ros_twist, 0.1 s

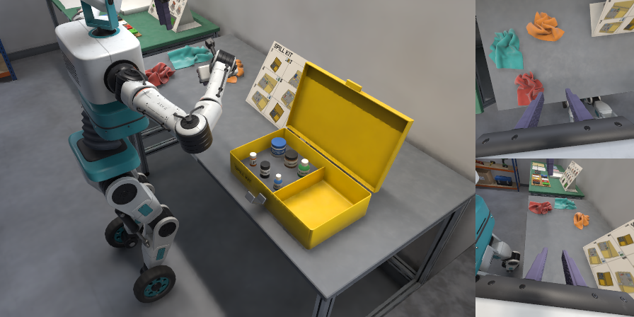R 371 -163 272, 22 72 -65, 97 -25 4, 37. L 404 266 338, 9 0 -100, -1 -100 0, 56. Base. Camera -256 -1285 994, 42 63 -65, 83 -56 -1

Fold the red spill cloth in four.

right_twist: {linear: {x: -0.022, y: 0.018, z: 0.016}, angular: {x: 0.09, y: 0.15, z: 0.03}}
right_gripper: {position: 0.037}
left_twist: {linear: {x: 0.000, y: 0.000, z: 0.000}, angular: {x: 0.00, y: 0.00, z: 0.00}}
left_gripper: {position: 0.056}
cmd_vel: {linear: {x: 0.000, y: 0.000}, angular: {z: 0.00}}
